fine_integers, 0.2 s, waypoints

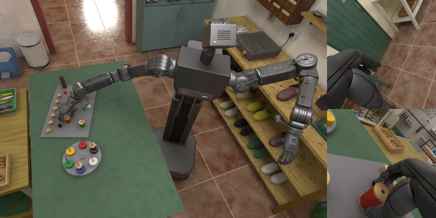R 297 -714 47, 15 -10 -98, 82 -54 18, 42, tips 13 12 105, 20 67 105, 6 67 105, -8 34 55, -18 33 50. L 393 410 333, 0 0 -100, -100 0 0, 81, tips 13 10 103, 18 -89 104, 3 -90 105, -11 -90 102, -24 -88 86. Base. Camera 920 -145 1156, -61 -1 -79, -18 98 12
29724,-71413,4667,26194,14155,1266,4215,1260,1209,10452,1996,6679,10525,569,6688,10532,-838,3400,5529,-1791,3261,4994,39303,40957,33337,22205,-22203,-20,8060,1265,1036,10330,1774,-8905,10425,334,-8955,10525,-1055,-9011,10210,-2367,-8788,8574,0,0,0

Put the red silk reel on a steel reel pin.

29669,-71401,4689,26224,14210,1229,4241,1222,1159,10452,1993,6685,10523,572,6691,10533,-839,3403,5544,-1738,3268,4934,39259,40970,33344,22207,-22206,-9,8060,1265,1036,10330,1774,-8905,10425,334,-8955,10525,-1055,-9011,10210,-2367,-8788,8574,-6,16,0
